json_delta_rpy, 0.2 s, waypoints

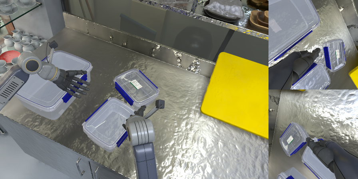R 588 -13 205, 52 81 -28, 27 -47 -84, 11, tips 69 88 86, 29 110 119, 5 118 126, -18 110 120, -41 94 104. L 621 185 204, 24 -93 -29, -43 -37 83, 11, tips 69 -88 87, 29 -111 120, 5 -118 126, -18 -110 121, -42 -94 104. Camera 172 -167 843, 62 20 -76, 40 -91 9

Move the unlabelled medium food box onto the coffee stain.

{"right": {"position": {"x": -6.8, "y": -33.2, "z": -16.5}, "rotation": {"roll": 0.5, "pitch": 2.2, "yaw": -0.4}, "thumb": {"thumb_x": 0.0, "thumb_y": -0.3, "thumb_z": 0.4}, "index": {"index_x": 0.1, "index_y": -0.2, "index_z": -0.3}, "middle": {"middle_x": 0.0, "middle_y": 0.0, "middle_z": 0.3}}, "left": {"position": {"x": -4.3, "y": -39.2, "z": -15.0}, "rotation": {"roll": -0.3, "pitch": 2.9, "yaw": -1.3}, "thumb": {"thumb_x": 0.1, "thumb_y": -0.2, "thumb_z": 0.2}, "index": {"index_x": 0.0, "index_y": -0.2, "index_z": -0.1}, "middle": {"middle_x": 0.0, "middle_y": -0.2, "middle_z": -0.1}, "ring": {"ring_x": 0.0, "ring_y": -0.2, "ring_z": -0.1}, "little": {"little_x": -0.1, "little_y": 0.0, "little_z": 0.0}}}
